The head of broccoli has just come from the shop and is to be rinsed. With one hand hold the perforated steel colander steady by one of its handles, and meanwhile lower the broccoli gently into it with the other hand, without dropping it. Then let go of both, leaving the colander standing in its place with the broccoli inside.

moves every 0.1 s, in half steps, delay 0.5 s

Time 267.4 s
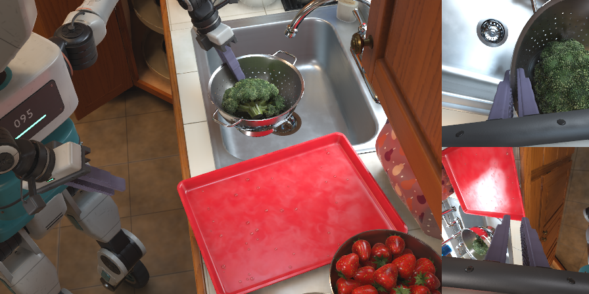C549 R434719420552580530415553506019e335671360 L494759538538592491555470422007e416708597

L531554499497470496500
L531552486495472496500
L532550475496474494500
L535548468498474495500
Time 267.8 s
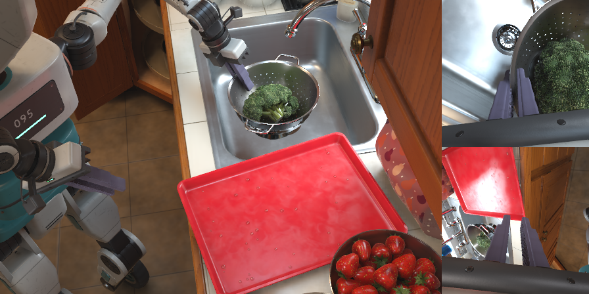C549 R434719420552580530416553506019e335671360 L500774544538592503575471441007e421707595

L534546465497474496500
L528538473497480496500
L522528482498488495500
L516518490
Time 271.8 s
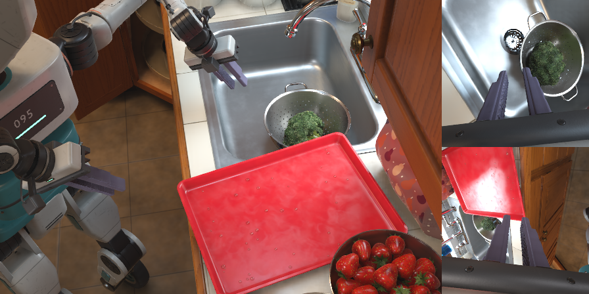C549 R434719420552580530416553506019e335671360 L493759533542589520591462481026e437711588

hold
hold
hold
hold
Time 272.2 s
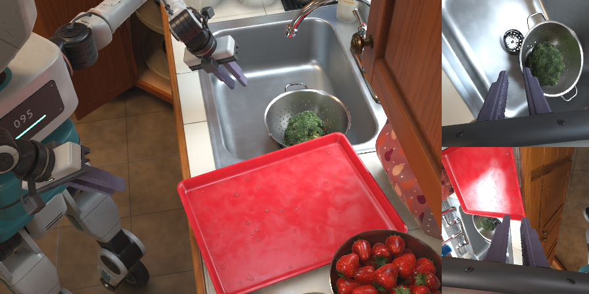C549 R434719419552580530416553506019e335671360 L493759533542588520590461481026e437711588

hold
hold
hold
hold
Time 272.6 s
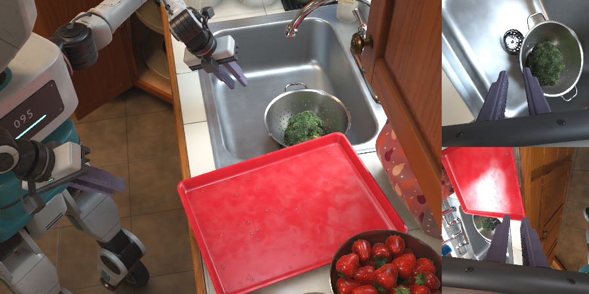C549 R434719419552580530416553506019e335671360 L493759533542588520590461481026e437711588

hold
hold
hold
hold
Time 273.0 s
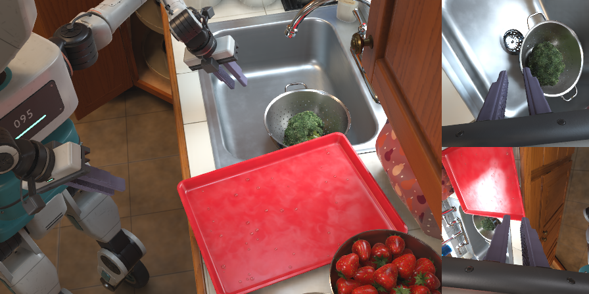C549 R434719419552580530416553506019e335671360 L493759533542588520590461481026e437711588

done
